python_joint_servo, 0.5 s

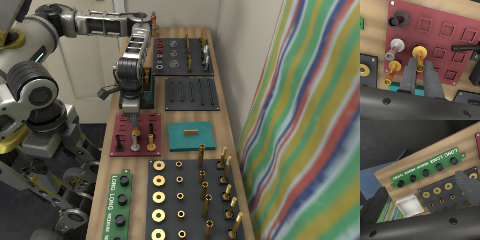R joints 128 68 -94 112 -64 112 -132, 342 -307 270, 0 0 -100, 0 100 0, 110. L joints 86 16 -83 101 -93 96 -84, 388 4 85, 0 0 -100, -20 98 0, 13. Torso joints 337. Base. Camera 619 -617 777, -9 68 -72, 99 17 4
right.servo_j([2.228, 1.189, -1.649, 1.952, -1.124, 1.963, -2.297])
right.gripper.move(0.110)
left.servo_j([1.498, 0.288, -1.455, 1.770, -1.620, 1.674, -1.462])
left.gripper.move(0.013)
torso.move(0.337)
base.move(0.000, 0.000, 0.000)

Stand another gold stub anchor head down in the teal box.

left.servo_j([1.554, 0.561, -1.363, 1.954, -1.507, 1.759, -1.539])
left.gripper.move(0.008)
